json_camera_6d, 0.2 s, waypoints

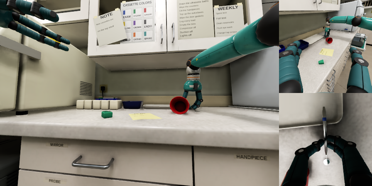R 295 75 529, 2 99 16, 99 0 -15, 6, tips 0 -11 146, 12 11 147, -12 11 147. L -209 -153 239, 84 18 51, 51 7 -86, 126, tips 0 75 145, 12 -74 147, -12 -74 147. Camera 65, 0 -100 7
{"right": {"position": [0.295, 0.075, 0.529], "rotation": [0.145, -0.158, 0.977, 0.989, -0.001, -0.147], "gripper": 0.006, "thumb": [0.000, -0.011, 0.146], "index": [0.012, 0.011, 0.147], "middle": [-0.012, 0.011, 0.147]}, "left": {"position": [-0.209, -0.153, 0.239], "rotation": [0.191, -0.981, 0.029, 0.506, 0.074, -0.859], "gripper": 0.126, "thumb": [0.000, 0.075, 0.145], "index": [0.012, -0.074, 0.147], "middle": [-0.012, -0.074, 0.147]}}

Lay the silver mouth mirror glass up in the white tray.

{"right": {"position": [0.295, 0.074, 0.529], "rotation": [0.145, -0.158, 0.977, 0.989, -0.001, -0.147], "gripper": 0.000, "thumb": [0.000, -0.007, 0.144], "index": [0.012, 0.008, 0.146], "middle": [-0.012, 0.008, 0.146]}, "left": {"position": [-0.209, -0.153, 0.239], "rotation": [0.191, -0.981, 0.029, 0.506, 0.074, -0.859], "gripper": 0.126, "thumb": [0.000, 0.075, 0.145], "index": [0.012, -0.074, 0.147], "middle": [-0.012, -0.074, 0.147]}}
